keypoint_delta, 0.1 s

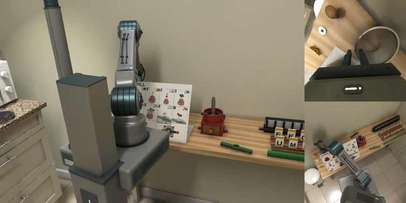R -122 655 1489, -1 100 0, 91 1 42, 24. Base. Camera 727, -3 39 92, 100 6 0

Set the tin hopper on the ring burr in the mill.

R500500500522500510478500490 B500500500
